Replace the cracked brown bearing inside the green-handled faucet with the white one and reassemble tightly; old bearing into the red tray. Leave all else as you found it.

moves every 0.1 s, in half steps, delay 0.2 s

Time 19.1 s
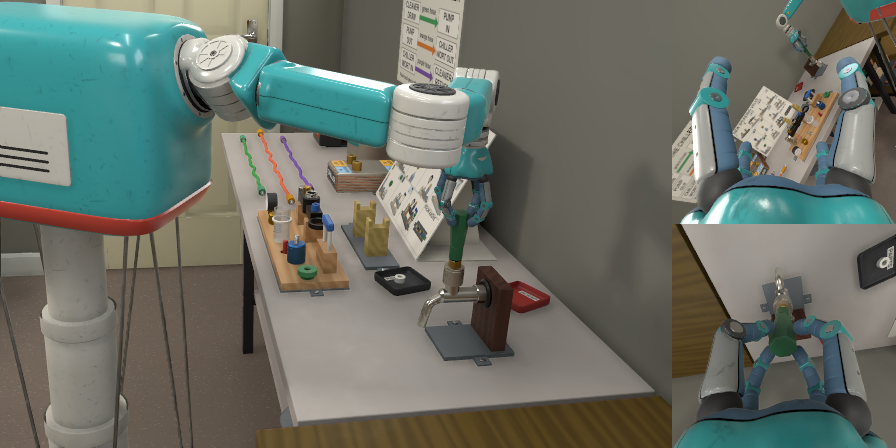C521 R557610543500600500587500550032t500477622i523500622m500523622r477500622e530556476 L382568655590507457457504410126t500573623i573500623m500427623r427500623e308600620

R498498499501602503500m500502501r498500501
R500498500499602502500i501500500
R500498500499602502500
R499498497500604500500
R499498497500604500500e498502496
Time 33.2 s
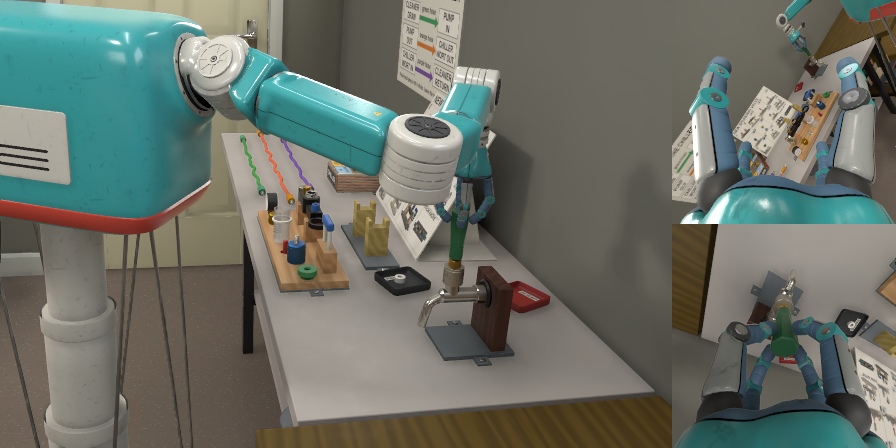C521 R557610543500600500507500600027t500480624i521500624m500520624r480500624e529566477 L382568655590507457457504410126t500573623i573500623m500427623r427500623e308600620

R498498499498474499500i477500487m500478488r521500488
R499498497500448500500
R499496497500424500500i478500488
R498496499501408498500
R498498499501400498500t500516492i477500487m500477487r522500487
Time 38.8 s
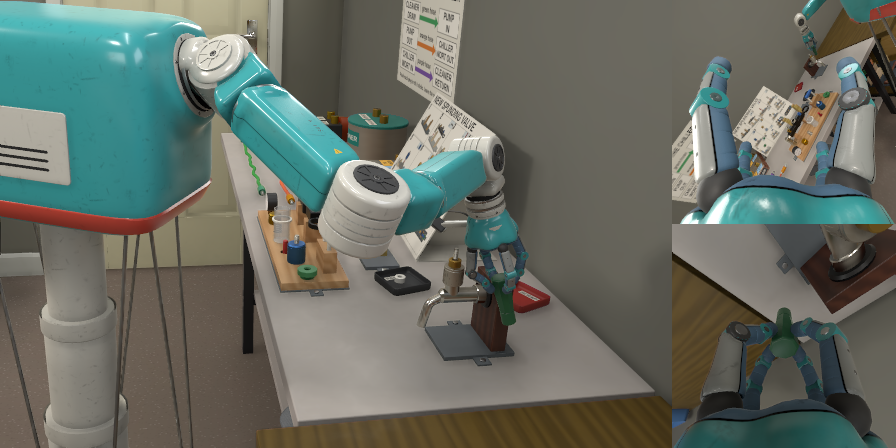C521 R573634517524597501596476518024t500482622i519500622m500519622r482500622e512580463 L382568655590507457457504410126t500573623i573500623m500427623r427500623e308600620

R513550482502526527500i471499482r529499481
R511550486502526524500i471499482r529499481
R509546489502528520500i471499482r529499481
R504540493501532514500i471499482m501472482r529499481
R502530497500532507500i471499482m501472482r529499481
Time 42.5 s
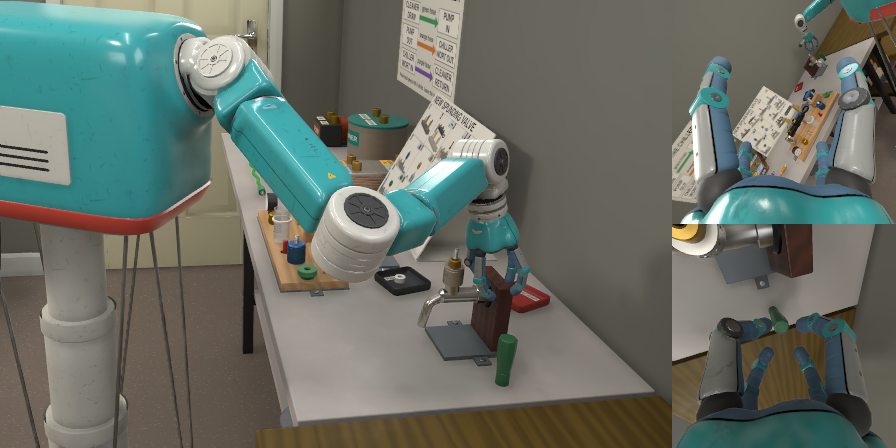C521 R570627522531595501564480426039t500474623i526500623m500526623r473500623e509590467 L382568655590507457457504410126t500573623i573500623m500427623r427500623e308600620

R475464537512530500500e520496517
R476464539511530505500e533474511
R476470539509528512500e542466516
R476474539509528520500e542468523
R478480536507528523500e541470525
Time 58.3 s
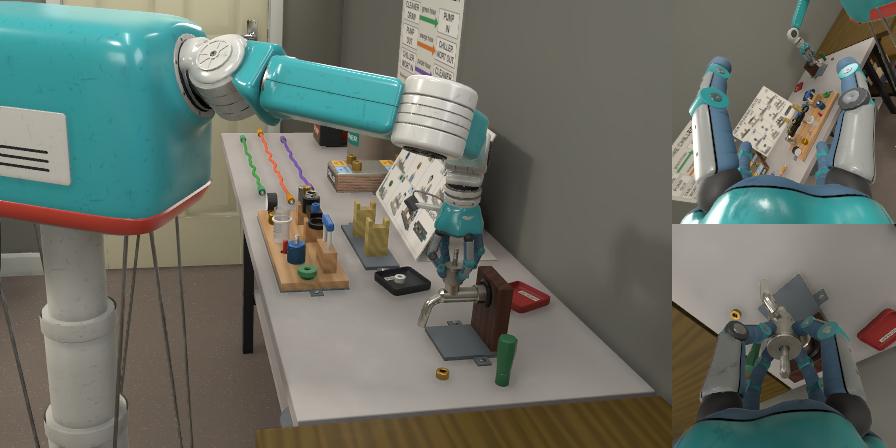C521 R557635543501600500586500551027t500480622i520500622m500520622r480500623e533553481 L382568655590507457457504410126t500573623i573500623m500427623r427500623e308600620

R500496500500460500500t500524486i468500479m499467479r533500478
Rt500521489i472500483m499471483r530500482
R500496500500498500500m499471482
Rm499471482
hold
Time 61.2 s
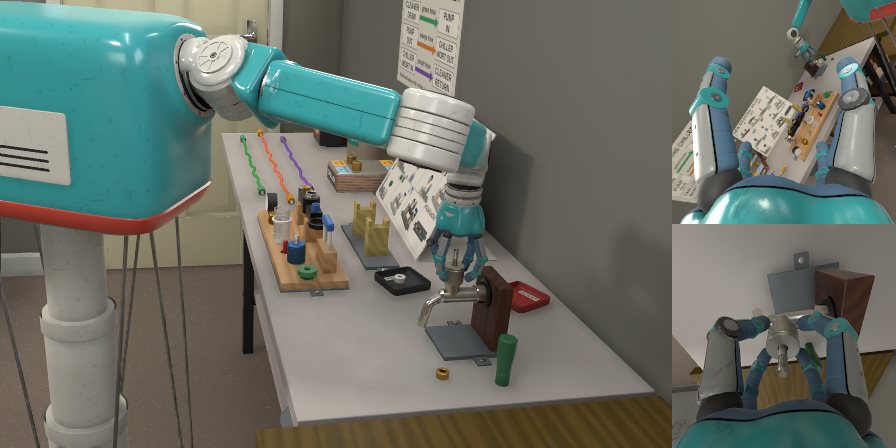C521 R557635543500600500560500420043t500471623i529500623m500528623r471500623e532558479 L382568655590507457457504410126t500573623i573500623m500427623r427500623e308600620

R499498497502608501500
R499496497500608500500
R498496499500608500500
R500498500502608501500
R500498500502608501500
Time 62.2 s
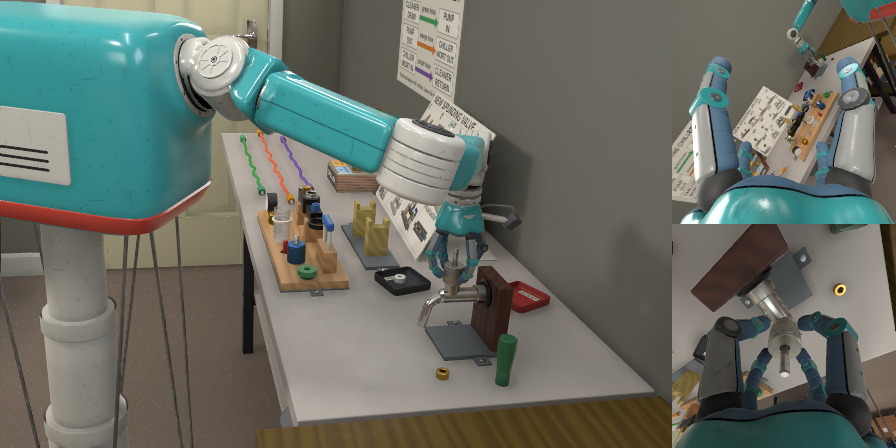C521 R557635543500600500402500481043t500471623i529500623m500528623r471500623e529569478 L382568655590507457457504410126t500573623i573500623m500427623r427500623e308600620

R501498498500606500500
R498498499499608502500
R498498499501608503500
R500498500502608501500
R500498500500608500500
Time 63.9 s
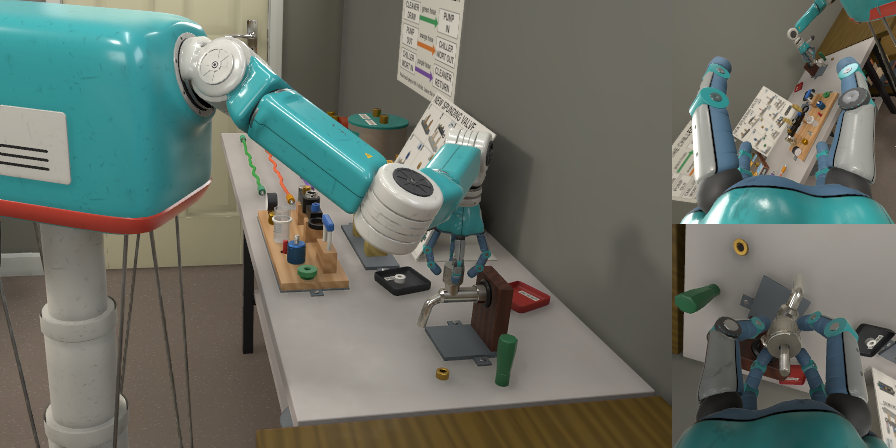C521 R557635543500600500508500600043t500471623i529500623m500528623r471500623e524584479 L382568655590507457457504410126t500573623i573500623m500427623r427500623e308600620

hold
hold
R500498500t500504500i496500500m500497500r504500500
Rt500505500i495500500m500496500r505500500
Rt500505500r505500500
Rt500505500i495500500m500496500r505500500
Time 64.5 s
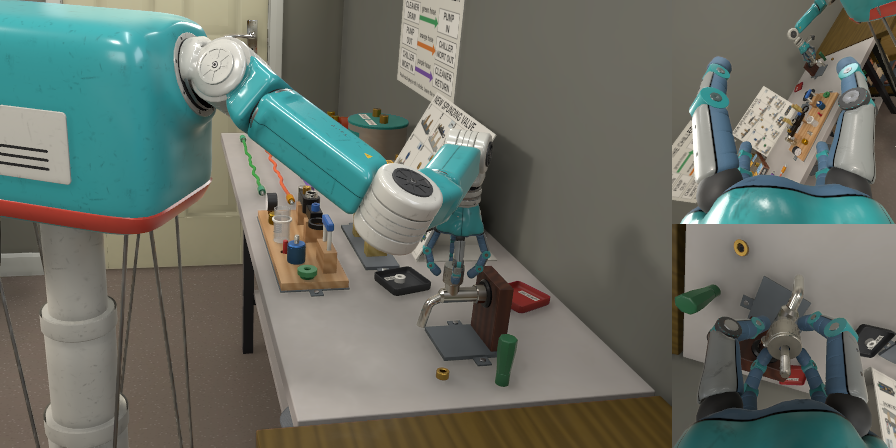C521 R557635543500600500508500600040t500473623i527500623m500527623r473500623e524584479 L382568655590507457457504410126t500573623i573500623m500427623r427500623e308600620

R500498500500498500500t500505500i495500500m500496500r505500500
Rt500505500i495500500m500496500r505500500
R500498500500500500500t500499500i501500500m500496500r501500500
R500498500500496500500t500506498i492500497m500493498r508500497
R500498500500474500500t500515493i480500490m500482491r520500490
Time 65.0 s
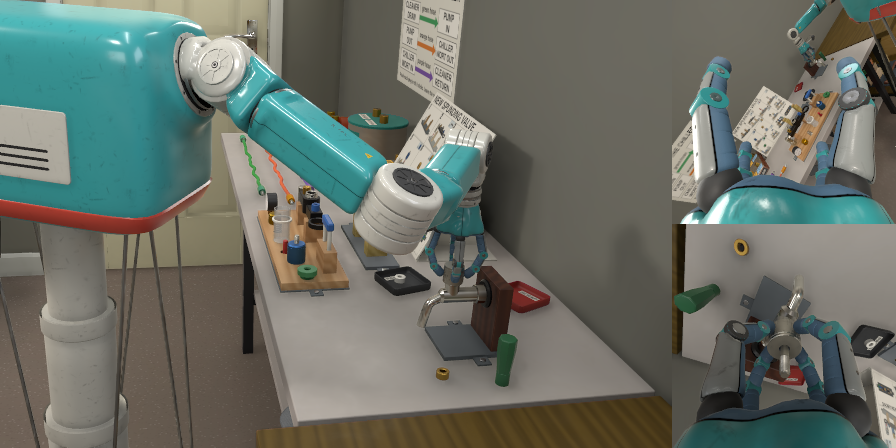C521 R557635543500600500507500600031t500478624i523500624m500523623r478500624e524584479 L382568655590507457457504410126t500573623i573500623m500427623r427500623e308600620

R498498499500446500500t500523488i470500482m500472483r530500482
R498498499498420499500t500523486i469500480m500471481r531500480
R500496500498402499500t500522487i470500481m500471482
R498496499500394500500r530500481
R498496499501392498500i470500482
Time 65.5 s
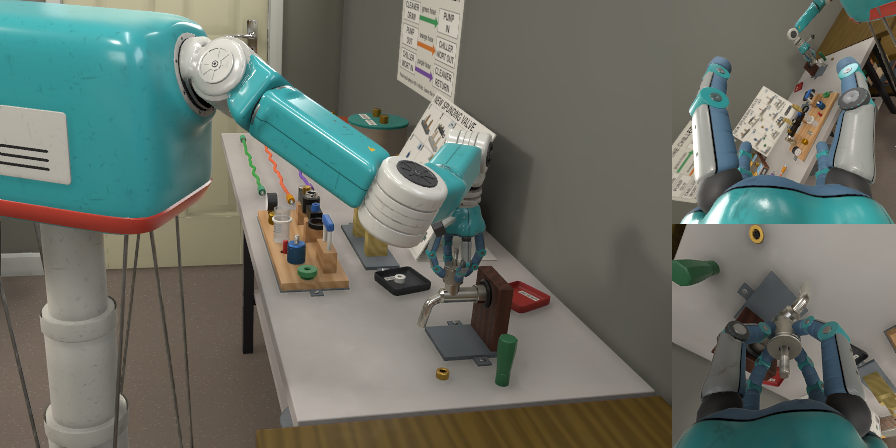C521 R557635543500600499452501588027t500480623i521500622m500521622r480500623e526579478 L382568655590507457457504410126t500573623i573500623m500427623r427500623e308600620

R498496499501392498500
R501496498498392499500
R501496498498392499500
R499496497499392497500
R499496497501394498500
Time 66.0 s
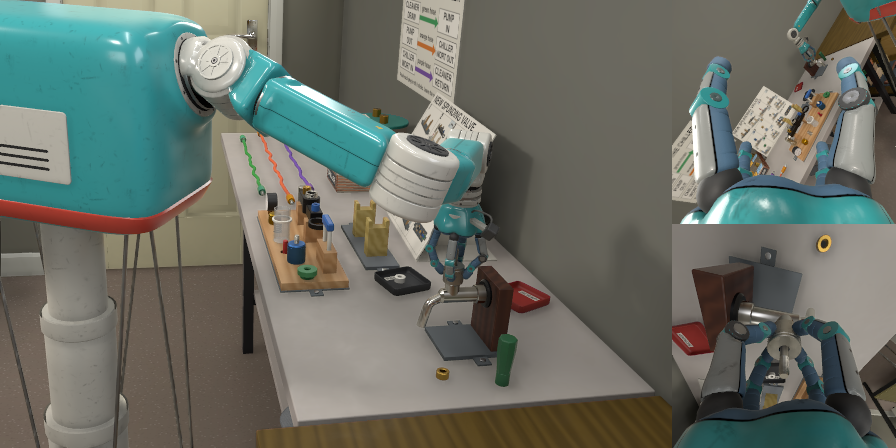C521 R557635543500600500401500515027t500480623i521500622m500521622r480500623e529570478 L382568655590507457457504410126t500573623i573500623m500427623r427500623e308600620

R501496498500390500500
R501496498498392499500
R501496498499392497500
R501496498501392498500
R501496498501392498500
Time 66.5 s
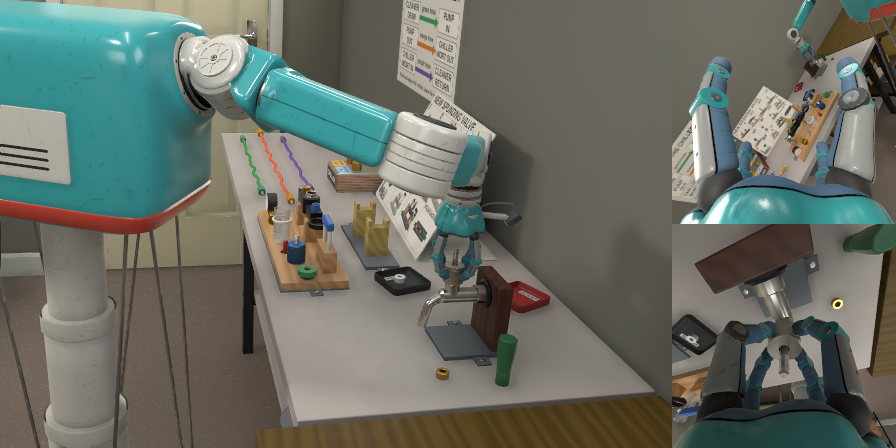C521 R557635543500600499434499425027t500480623i521500622m500521622r480500623e531563478 L382568655590507457457504410126t500573623i573500623m500427623r427500623e308600620

R501496498499392497500
R501496498499392497500
R501496498501390498500
R501496498500392500500
R500496500499392497500
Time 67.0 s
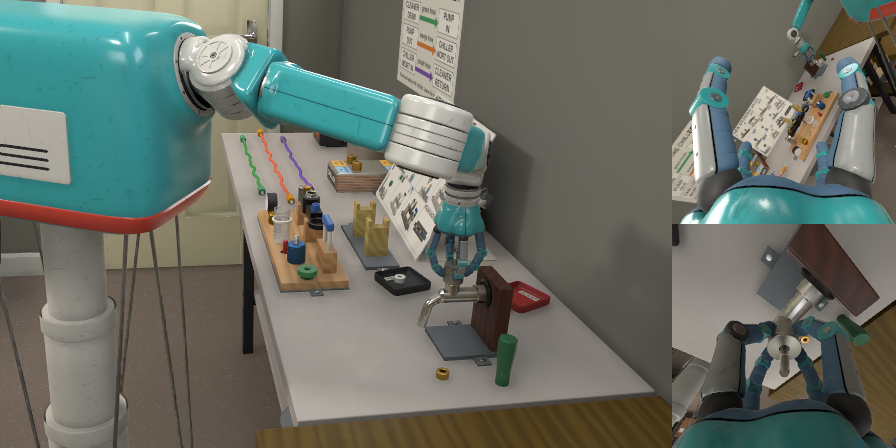C521 R557635543500600500530500405027t500480623i521500622m500521622r480500623e532558479 L382568655590507457457504410126t500573623i573500623m500427623r427500623e308600620

R500496500499392497500
R500496500500394500500
R500496500500392500500
R500496500501392498500
R500496500501392498500
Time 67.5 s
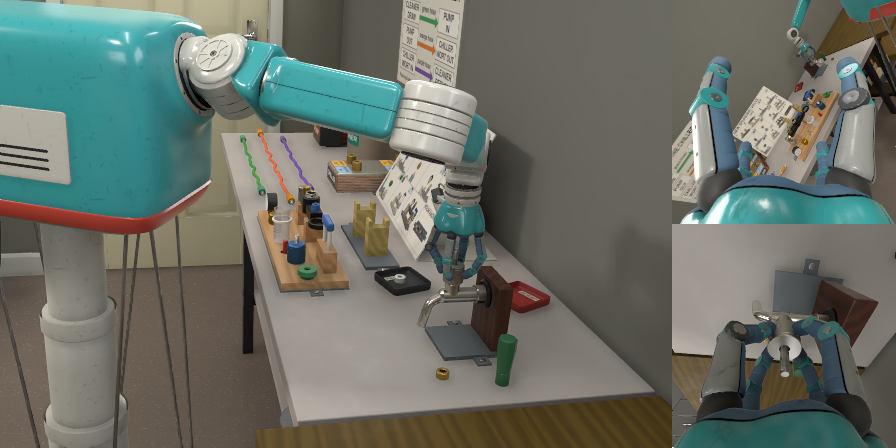C521 R557635543500600500599500484027t500480623i521500622m500521622r480500623e533554480 L382568655590507457457504410126t500573623i573500623m500427623r427500623e308600620

R500496500500390500500
R500496500498394499500
R500496500499410497500
R500496500501430498500
R500496500500460500500
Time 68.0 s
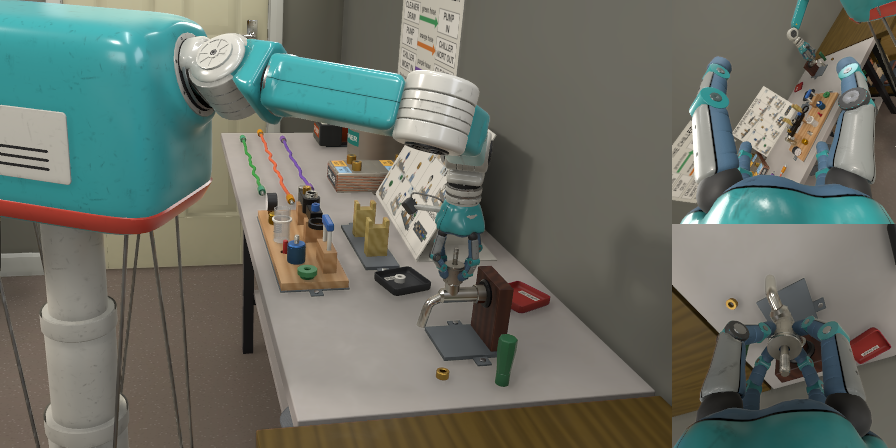C521 R557635543500600499574500567027t500480623i521500622m500521622r480500623e533552481 L382568655590507457457504410126t500573623i573500623m500427623r427500623e308600620

hold
R500496500500498500500
hold
Rt500517491i477499488m500478488r524499487
Rt500506498i491500497m500492497r509500497
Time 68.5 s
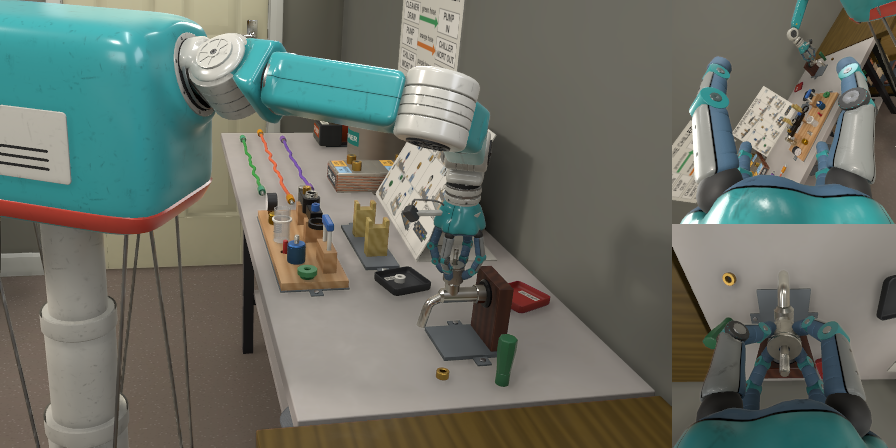C521 R557635543500600500556500583030t500478623i522500623m500522623r479500623e533551482 L382568655590507457457504410126t500573623i573500623m500427623r427500623e308600620

Rt500499500i501500500m500501500r499500500
Rt500498500i502500500m500502500r498500500
R498498499500504500500t500497500i503500500m500503500r497500500
R498498499502526501500t500497500i503500500m500504500r497500500
R498498499502554501500t500495500i505500500m500505500r494500500
R500498500500580500500i504500500
R500498500499598502500r497500500
R499498497501606503500
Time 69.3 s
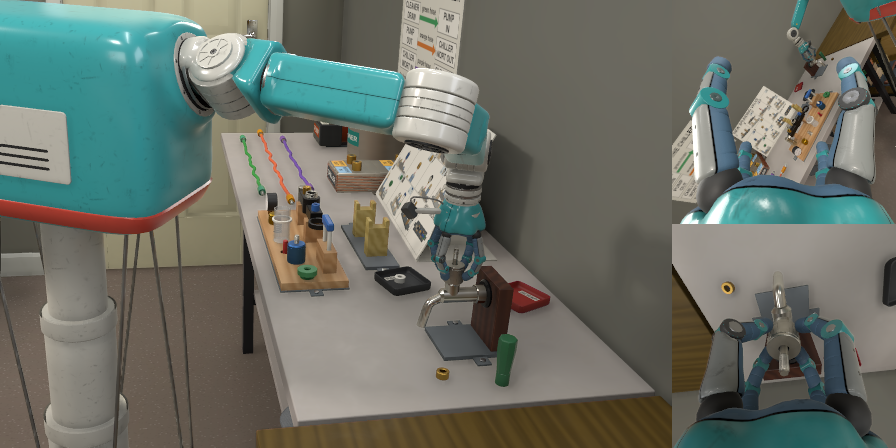C521 R557635543500600500582500557041t500472623i527500623m500527623r473500623e533552481 L382568655590507457457504410126t500573623i573500623m500427623r427500623e308600620

R499498497502608501500
R498498499500608500500
R500498500500608500500
R501498498502608501500
R499498497502608501500
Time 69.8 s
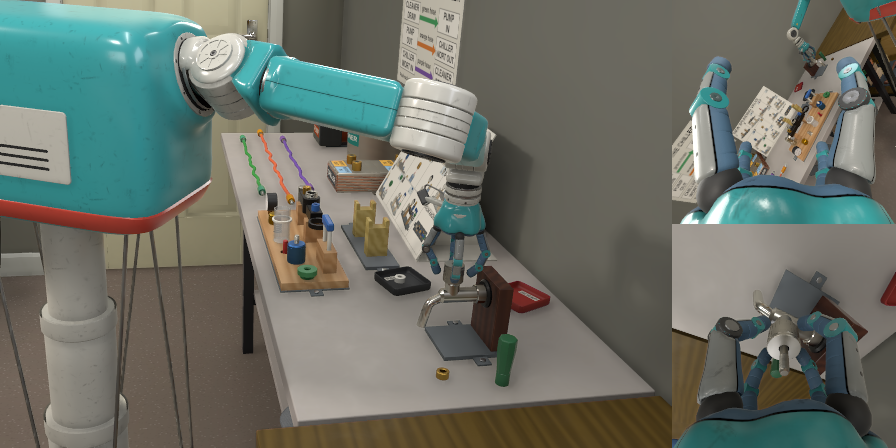C521 R557635543500600500592500461043t500471623i528500623m500528623r472500623e533556480 L382568655590507457457504410126t500573623i573500623m500427623r427500623e308600620

R498498499501606503500
R500498500501608503500
R500498500500608500500
R500498500500608500500
R498496499502608501500
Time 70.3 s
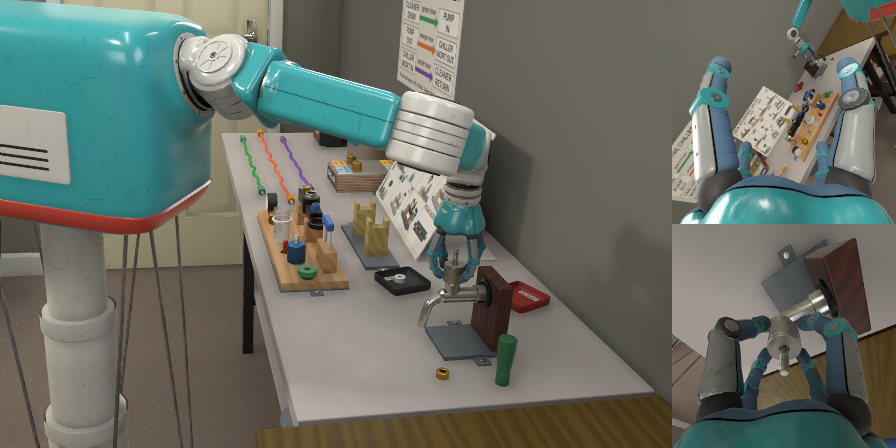C521 R557635543500600500526500403043t500471623i528500623m500528623r472500623e532560479 L382568655590507457457504410126t500573623i573500623m500427623r427500623e308600620

R499498497502608501500
R501498498500606500500
R500498500499606502500
R500496500501608503500
R499498497502608501500
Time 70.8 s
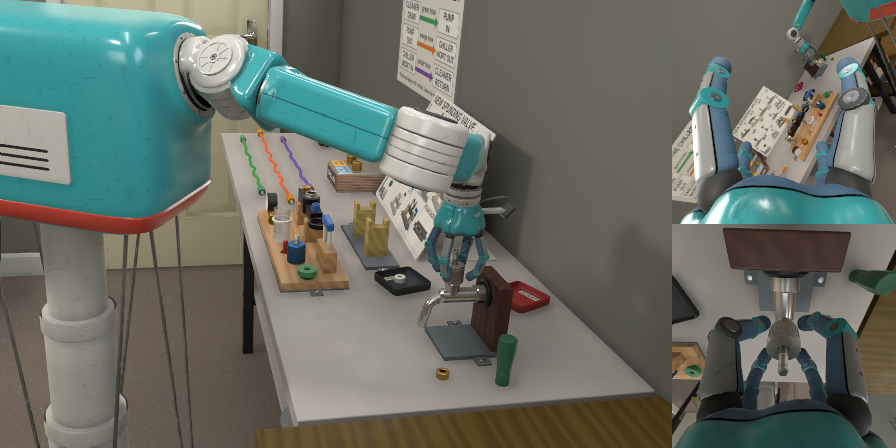C521 R557635543500600500432500427043t500471623i528500623m500528623r472500623e530565478 L382568655590507457457504410126t500573623i573500623m500427623r427500623e308600620

R499498497500608500500
R498498499500608500500
R500498500502606501500
R500498500501608503500
R500498500501608503500
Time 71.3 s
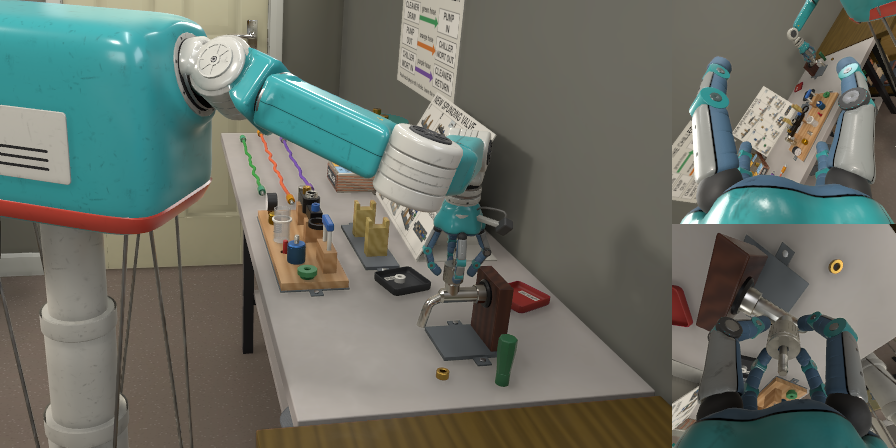C521 R557635543500600500404500529043t500471623i528500623m500528623r472500623e528572477 L382568655590507457457504410126t500573623i573500623m500427623r427500623e308600620

R500498500500608500500
R499498497500606500500
R501496498502604501500
R500498500502590501500
R498498499499570502500e491530506
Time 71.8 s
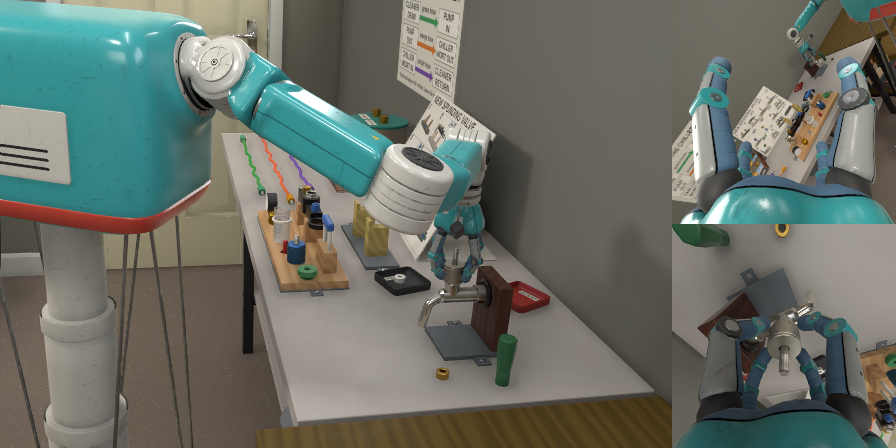C521 R557635543500600500464500593043t500471623i528500623m500528623r472500623e525579478 L382568655590507457457504410126t500573623i573500623m500427623r427500623e308600620

R498498499499540502500
hold
hold
hold
Rt500506500i495500500m500496501r506500500
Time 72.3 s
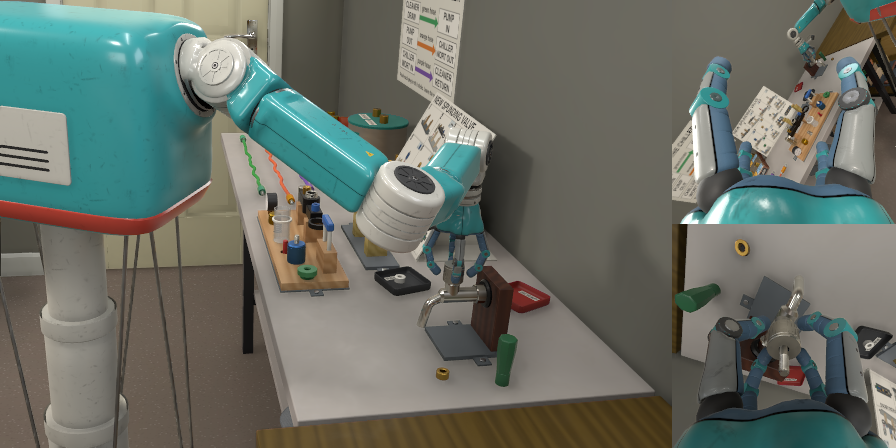C521 R557635543500600500505500600043t500471623i528500623m500528623r472500623e524583479 L382568655590507457457504410126t500573623i573500623m500427623r427500623e308600620

hold
Rt500506500i495500500m500496500r506500500
Rt500506500i495500500m500494500r506500500
Rt500504500i495500500m500494500r506500500
Rt500500499i495500500m500494500r501500500
R500498500t500507497i492500497m500492497r509500496
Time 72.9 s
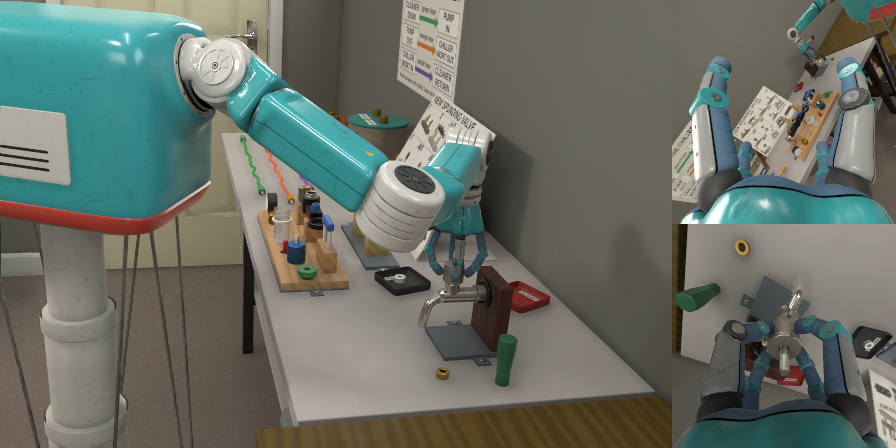C521 R557635543500600500505500600031t500478624i523500624m500523624r478500624e524583479 L382568655590507457457504410126t500573623i573500623m500427623r427500623e308600620

R500498500501496498500t500516493i481500490m500481490r521500489
R501498498501474498500t500522488i473500483m500473483r530500482
R500496500500446500500t500518492i478500488m500478488r524500487
R500496500500420500500
R500496500500402500500
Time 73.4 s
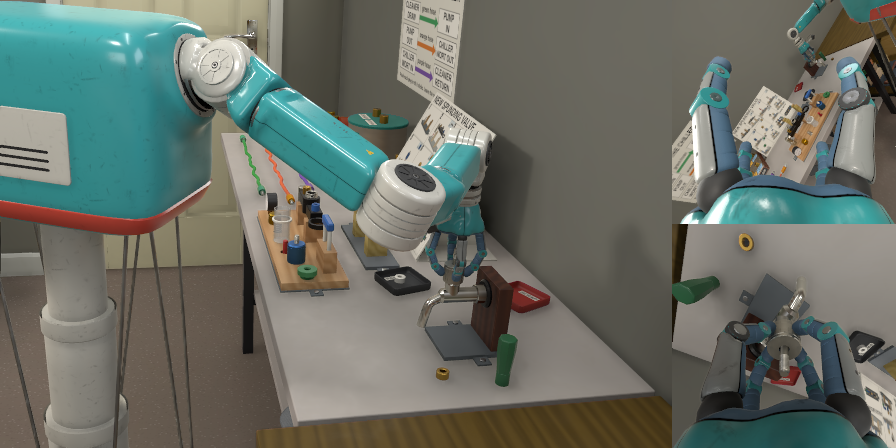C521 R557635543500600500477500597028t500480623i521500623m500521623r480500623e525581479 L382568655590507457457504410126t500573623i573500623m500427623r427500623e308600620

R500496500499394497500t500518491i477500487m500477487r525500486
R500496500499392497500t500517491i478500488m500478488r523500487
R500496500500392500500
R500496500500390500500
R500496500499392497500
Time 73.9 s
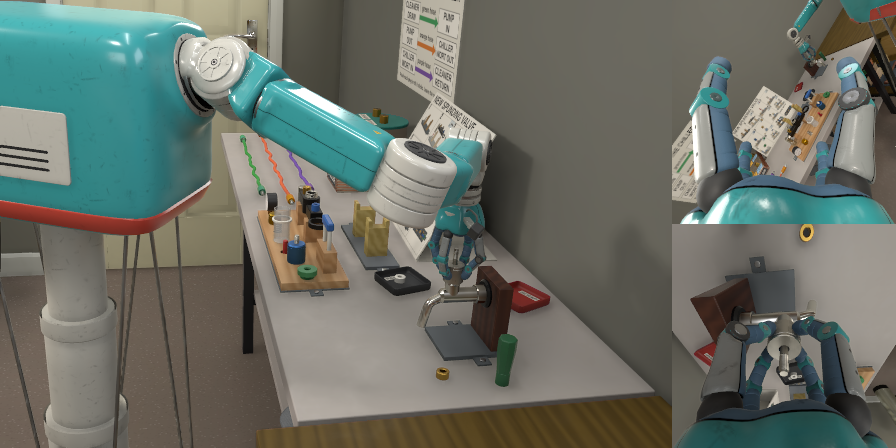C521 R557635543500600500406500535028t500480623i521500623m500521623r480500623e528573478 L382568655590507457457504410126t500573623i573500623m500427623r427500623e308600620

R500496500499392497500t500518491i477499487m500476487r525499486
R500496500501392498500t500517492i478499489m500478488r523499488
R500496500500392500500
R501496498498392499500t500518491i477499487m500476487r525499486
R501496498499392497500t500517492i478499489m500478488r523499488
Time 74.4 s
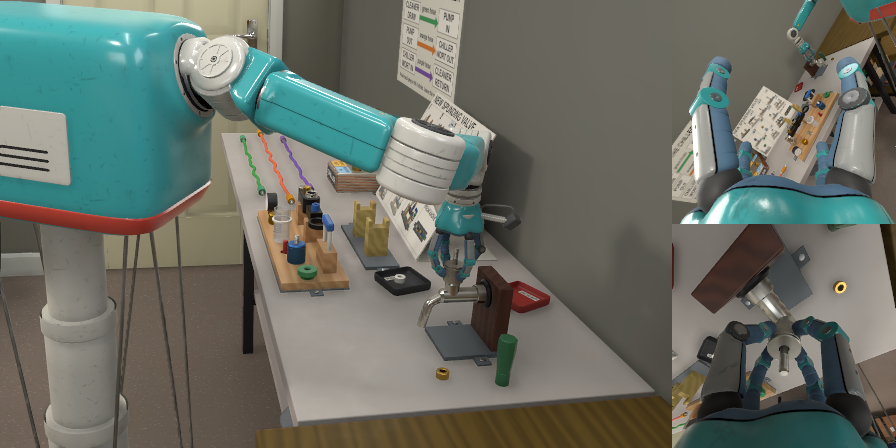C521 R557635543500600500416500446028t500480623i521500623m500521623r480500623e530566478 L382568655590507457457504410126t500573623i573500623m500427623r427500623e308600620

R501496498501392498500t500519490i475499486m500475485r526499485
R501496498501392498500t500521488i473499483m500472483r529499482
R500496500499394497500t500523487i470499481m500470481r531499480
R500496500499392497500i470499481r531499480
R501496498500392500500i471499481r531499480
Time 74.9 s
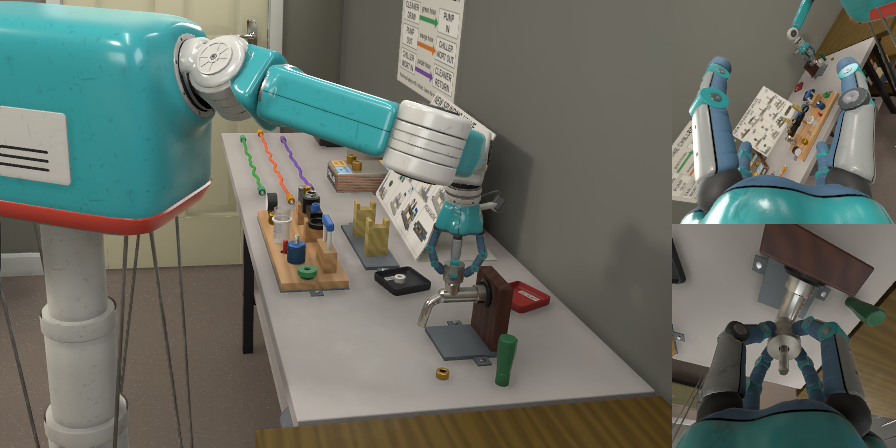C521 R557635543500600500501500400027t500480623i521500623m500521623r480500623e531560479 L382568655590507457457504410126t500573623i573500623m500427623r427500623e308600620

R501496498498392499500i470499481r531499480
R500496500499392497500
R500496500501392498500
R500496500501392498500
R500496500499392497500
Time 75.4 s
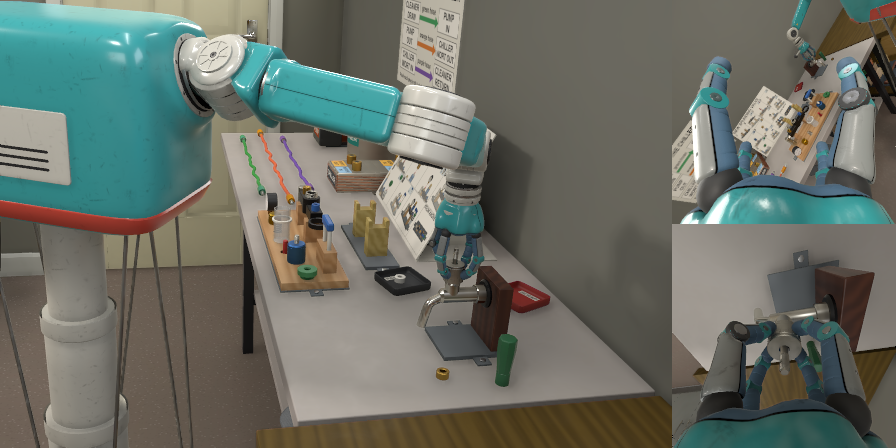C521 R557634543500600500590500456027t500480623i521500623m500521623r480500623e532556480 L382568655590507457457504410126t500573623i573500623m500427623r427500623e308600620

R500496500499392497500
R500496500498390499500
R500494500500392500500
R500494500501396498500
R500492500501410498500
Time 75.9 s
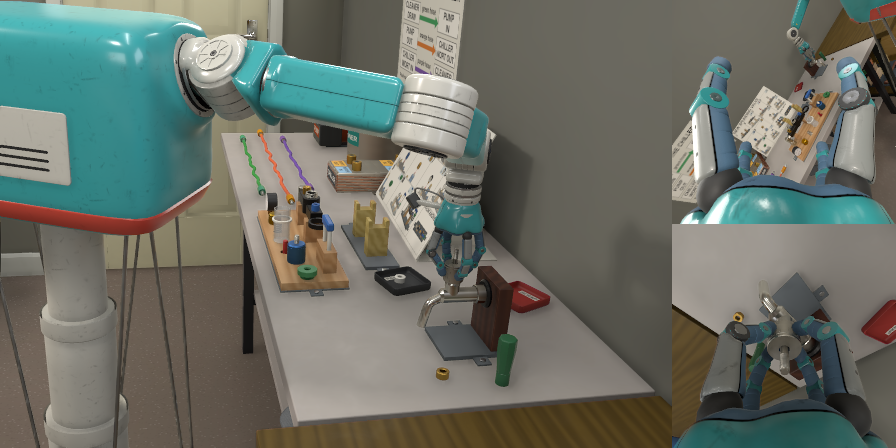C521 R557634543500600500585500553027t500480623i521500623m500521623r480500623e533553481 L382568655590507457457504410126t500573623i573500623m500427623r427500623e308600620

R500490500499430497500
R500490500500460500500i470499482r531499481
R500488500i470499482r531499481
Ri470499482r531499481
Ri470499481r531499481
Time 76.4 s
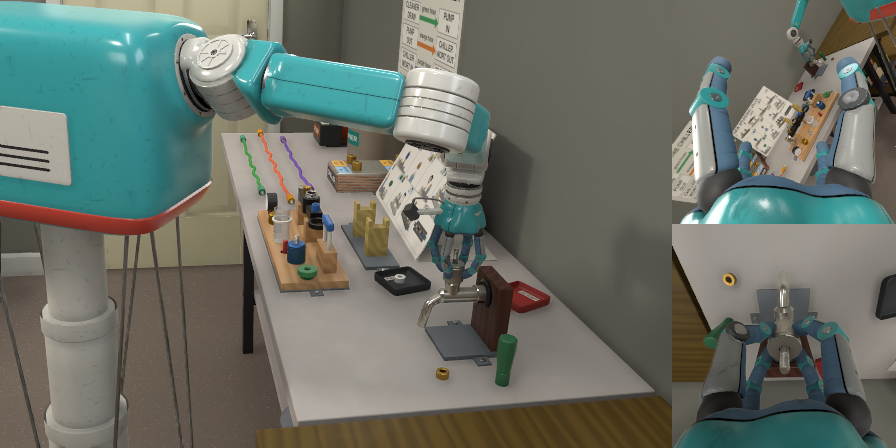C521 R557634543499600500555500583027t500480623i521500623m500521623r480500623e533552481 L382568655590507457457504410126t500573623i573500623m500427623r427500623e308600620

R500488500501500498500i470499481r531499481
Ri470499481r531499481
R498496499500500500500i470499481r531499481
Ri470499481r531499481
Ri470499481r531499481
Ri470499481r531499481
R498498499i470499481r531499481
Ri470498481r531498481
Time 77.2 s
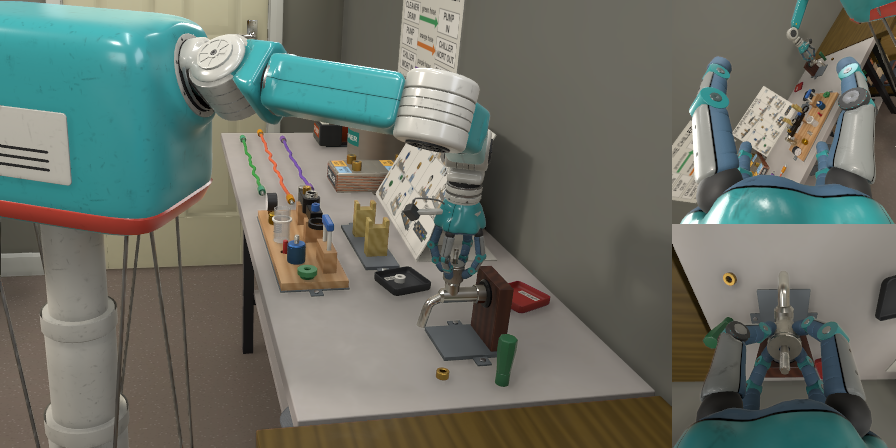C521 R557634543500600500555500583027t500480623i521500623m500521623r480500623e533552481 L382568655590507457457504410126t500573623i573500623m500427623r427500623e308600620

Ri470498481r531498480
Ri470498481r531498480
Rt500522488i471498482m499471482r530498482
R498494499t500511495i485499493m500485493r515499493
R500490500t500499500i500500501m500500501r500500501
R500488500501500498500t500498500i501500500m500501500r499500500
Rt500498500i502500500m500502500r498500500
R498494499500516500500t500497499i503500499m500503499r497500499
R498498499500542500500t500495499i506500499m500506499r493500499
R499498497502568501500i505500500m500505500r495500500
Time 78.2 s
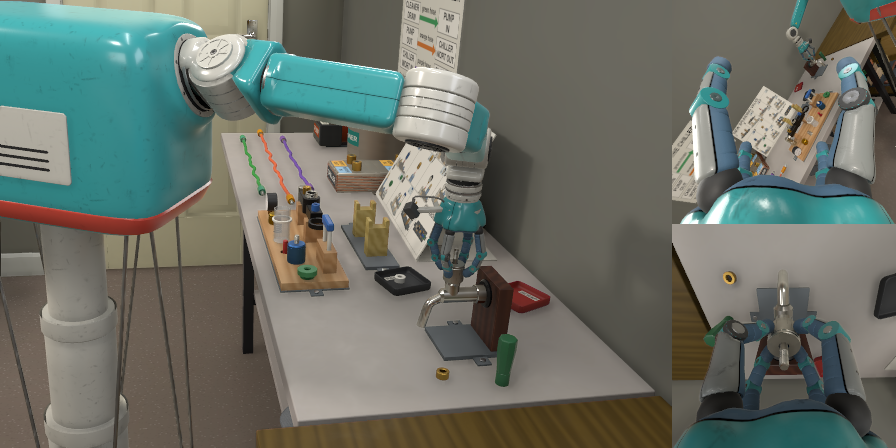C521 R557633543500600500559500581034t500476624i524500623m500523623r477500624e533552481 L382568655590507457457504410126t500573623i573500623m500427623r427500623e308600620

R499498497501588503500t500497500i503500500r496500500
R501498498501596503500r499500500
R500500500500600500500
R500500500500602500500
R498498499502602501500
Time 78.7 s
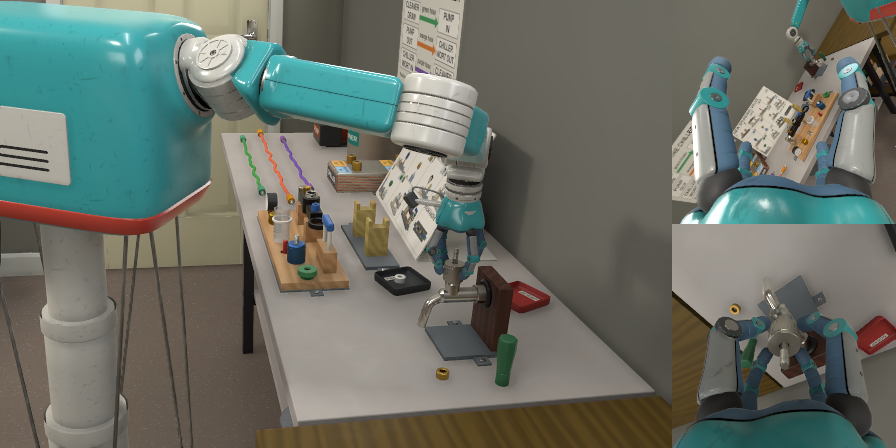C521 R557633543500600500597500524043t500472623i528500623m500528623r472500623e533554480 L382568655590507457457504410126t500573623i573500623m500427623r427500623e308600620

R499498497502602501500
R499498497501602503500
R500500500501602503500
R500500500500602500500
R498498499500602500500
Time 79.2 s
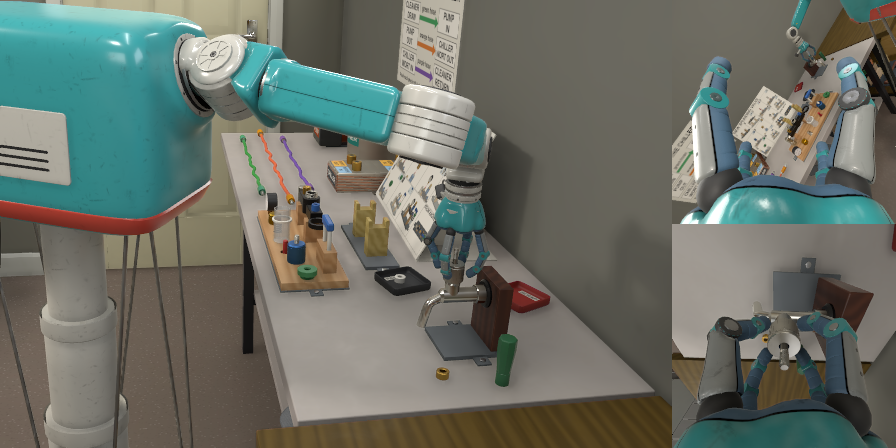C521 R557634543500600500569500427043t500472623i528500623m500528623r472500623e532558479 L382568655590507457457504410126t500573623i573500623m500427623r427500623e308600620

R498498499502602501500
R501498498502602501500
R501498498501602503500
R500498500499602502500
R500498500500602500500
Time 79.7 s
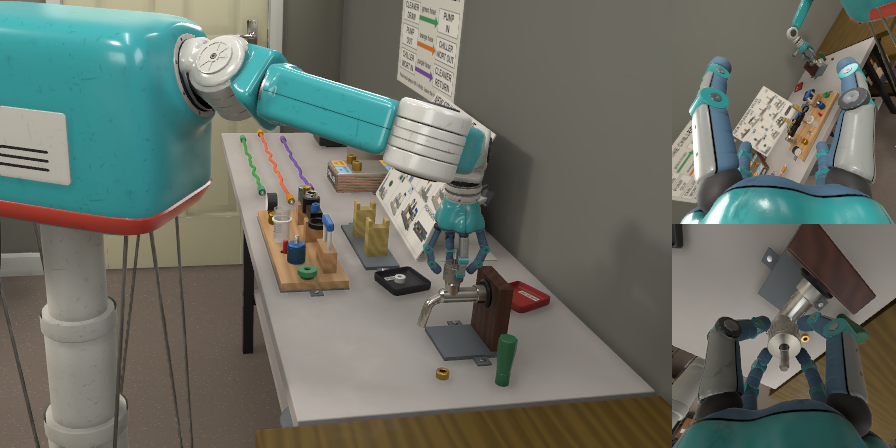C521 R557634543500600500489500401043t500472623i528500623m500528623r472500623e531562478 L382568655590507457457504410126t500573623i573500623m500427623r427500623e308600620

R499500497500602500500
R498500499502602501500
R498498499502602501500
R500498500502602501500
R500498500501590503500
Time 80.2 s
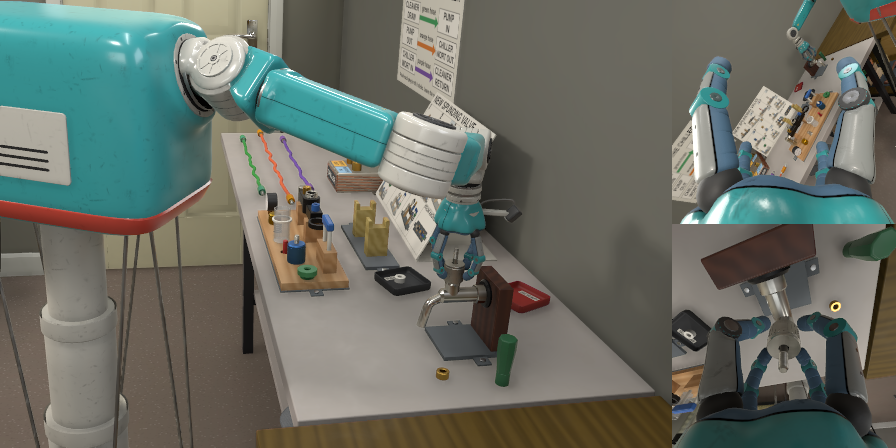C521 R557634543500600500408500460043t500472623i528500623m500528623r472500623e529567477 L382568655590507457457504410126t500573623i573500623m500427623r427500623e308600620

R501498498499576502500
R501498498500548500500
R498498499500520500500
R498498499
hold
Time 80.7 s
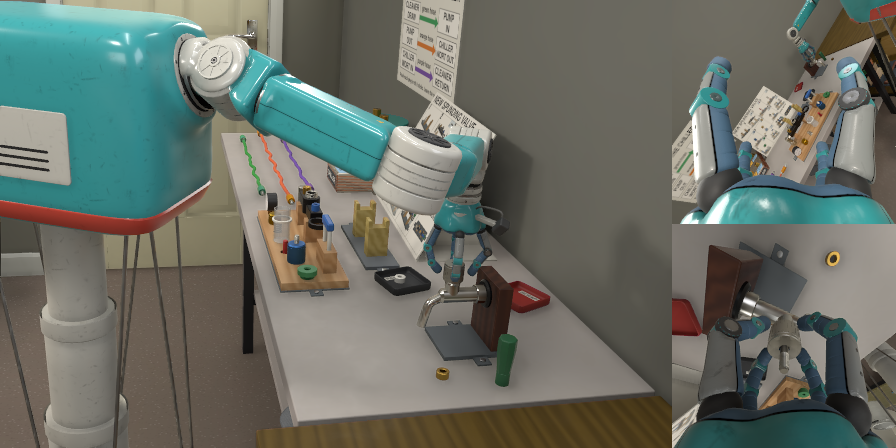C521 R557634543500600500401500516043t500472623i528500623m500528623r472500623e528571477 L382568655590507457457504410126t500573623i573500623m500427623r427500623e308600620

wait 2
Rt500505500i495500500m500495500r506500500
hold
Rt500505500i495500500m500495500r506500500
Rt500505500i495500500m500495500r506500500
Rt500505500i495500500m500495500r506500500
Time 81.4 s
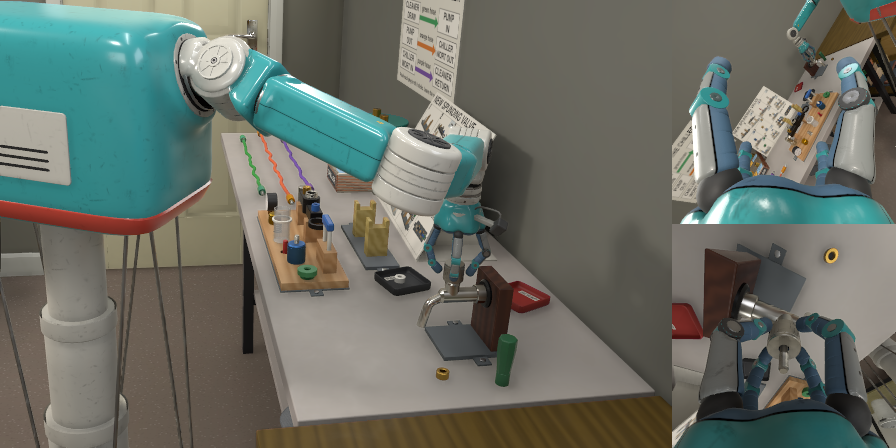C521 R557634543500600500401500516035t500476623i524500623m500524623r476500624e528571477 L382568655590507457457504410126t500573623i573500623m500427623r427500623e308600620

Rt500501500i499500500m500499500r502500499
Rt500508496i487500494m500487494r514500493
R499500497500496500500t500516491i476500486m500475486r525500485
R501498498500474500500t500522487i469500480m500469480r532500479
R498496499500448500500t500521488i470500482r531500480
R498496499501424498500
